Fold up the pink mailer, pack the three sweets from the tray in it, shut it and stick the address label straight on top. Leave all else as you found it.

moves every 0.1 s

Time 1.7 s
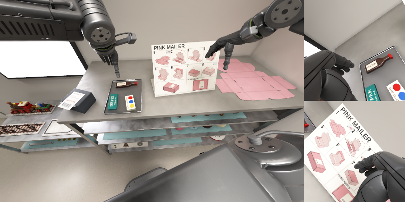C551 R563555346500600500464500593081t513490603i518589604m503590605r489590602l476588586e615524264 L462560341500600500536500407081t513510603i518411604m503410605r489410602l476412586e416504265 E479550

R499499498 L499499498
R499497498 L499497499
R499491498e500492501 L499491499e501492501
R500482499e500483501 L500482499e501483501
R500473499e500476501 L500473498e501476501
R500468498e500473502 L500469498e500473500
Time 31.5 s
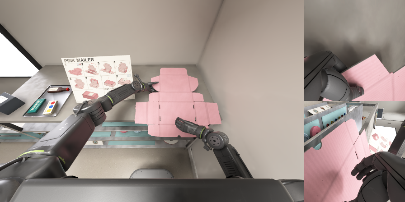C553 R545641319500562579400495504050t513508605i518570605m503571605r490571602l477573592e585618214 L508630392592490539506408462000t513468604i514457605m503458604r490460602l476460592e437589302 E500552

R509493541e503508543
R508499537
R508504534
R507506531 L499498498501500500500
R505508522 L499498498504500500500t501483493i502512495r500502499
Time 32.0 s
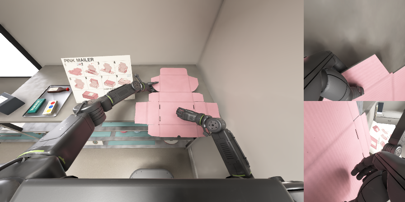C553 R549641335500562578400495504050t513508605i518570605m503571605r490571602l477573592e586621229 L508630392592490539506408462000t513468604i514457605m503458604r490460602l476460592e437589302 E500552

R503510511 L499499498508500500500
R500512502 L499499497511500500500
R500514499 L499499496513500499500
R500517499 L499499495513500499500
R500518499 L500500495513500499500
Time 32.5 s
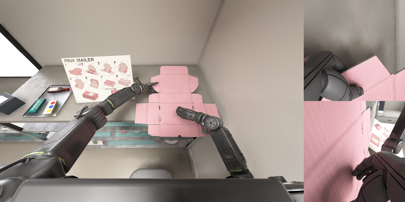C553 R549644338500561579400495504050t511508605i516571605m503571605r490571602l477573592e586621232 L508629392592485537506413450000t512468604i514457605m503457604r489459603l476460592e437595299 E500552

R500515499 L500500494512500499500
Rt504500500 L500499495512500499500
L500499496
Rt506499500
Ri505499501
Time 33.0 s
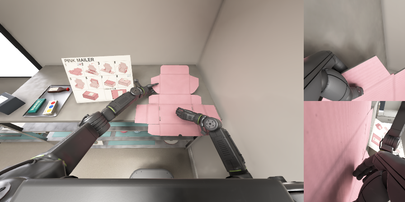C552 R549647338500561579400494504050t509508604i514571605m503571605r490571602l477573592e586621232 L508629390592478534505423437000t512468604i514457605m503457604r489459603l476460593e438601295 E500552

Rt507499500 L500500499500500500500
Rt508500500i506499501
Rt509500501 L500500499500500500500
Ri507499501 Lt501484494r501504498l499501499
Rt509500501
R499508499t510500500i507499500
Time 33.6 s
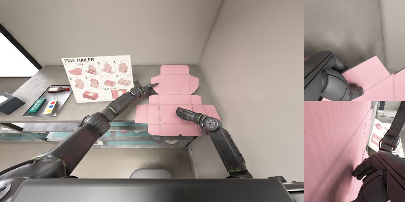C552 R550647338500561579400494504050t510508604i515571605m503571605r490571602l477573592e586621232 L508629390591478534505423436000t512468604i514457605m503457604r489459603l476460592e439602294 E500552

Ri507499500 L500495496502502502500t501492497i502507497m500502499r501502499
Rt510500500i508499500 L501486490506506506500t500500499i500500501m500501500r500500501l500500501
Ri508499501 L501477484510510510500t500501500i499499500m500499500r500499500
Rt511500500 L502473480512512512500t500501500i499498500m500498500r500499500l500499500e465481507
Ri508499501 L502473477514511512500t500501500i499498500m500497500r500498499l502501499e465479506
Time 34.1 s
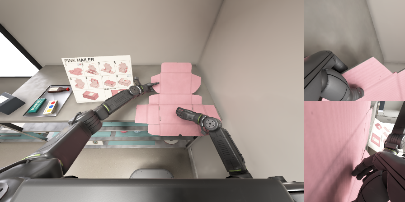C552 R550646338500560580400494504051t511507604i516570605m503571605r490571602l477573592e586621232 L509624386596484524506430429002t512470604i514456605m503456604r488457604l475457593e431598295 E500552

Ri509499501 L501475475516509511500t500502500i499497500m500496500r500497499l501498499e465479504
L500477472518507510500t500505500i499494500m500494500r500495500l501496499e466478502
L500479470519507509500t501511500i500488500m500489500r501485499l502482498e468471505
R500510498t511501501i509499500 L500481469519507509500t501505500i501494500m500495501r501491499l503487498e471462509
L499484468519506509500t501507500i503492500m500492501r502490498l505486497e476459510
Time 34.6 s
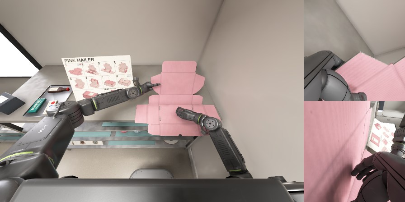C552 R550646339500560580400494504051t512507604i517570606m503571605r490571602l477573592e586621232 L509614373599495510507455411021t512478604i514445606m503444605r489443603l477441592e417586298 E500552

L499487467519505509500t500510500i503489499m501489500r501487498l502489499e480464507
L499490467520505509500t500511500i503485499m501487499r500489499l500492500e483472503
Rt506501500i505499500 L499493467520505509500t500502500i503495499m501496499r499500500l498501501
Rt502506500i501496500m500498500 L499495466520504510500t500503500i503496500m500496499r500500501l498499501
Rt501511499i500493500m500497500 L499497466519504510500t500505500i502497500m500495499r500497501l499498501
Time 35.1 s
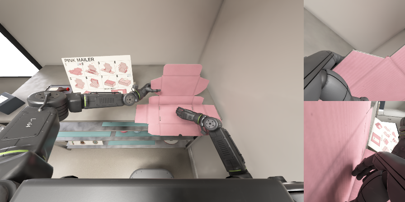C552 R550646338501561580400494505049t510508605i515571605m503570605r490571602l477573592e586622232 L508610359600507504505483402043t513487604i519432605m504432605r490433602l477432592e410574300 E500552

Rt502514499i501492500m500496500 L499500466519505509500t500508500i500494500m500493500r500492500l500492500
Rt504511499i503494500m500498500 L499503468518509507500i499496500m500496500r500493500
Rt504504500i504495500 L498505471517513506500m500499501r500495499l501497500e490504492
Rt504499500i504497500m500501500 L498508475514516505500t500504500i499497500m500498500r500497500l501497499e494503495
Rt504497501i504498501 L498510478513517506500r500499500e497496499
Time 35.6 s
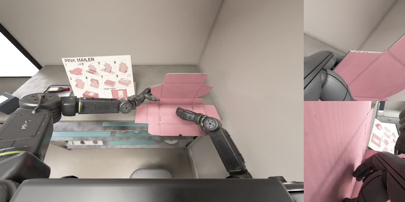C552 R550647338500561579400494504040t509516604i514570605m503568605r490571602l477573592e586622232 L508613346598517492491508401058t512495604i518425605m504425605r489423602l478424591e405574297 E500552

Rt504496501 L498511480511518506500t500503500i499498501m499499500l500496498
Rt504495501i504499501m500501500 L498512482511518507500
Rt504494500i504500500 L498513483511518508500t500503500i500499500m499498500r500499500l498495498
L498513484511518509500r500499500l498497499
L498513485511518511500m500499501r500499500l499498499
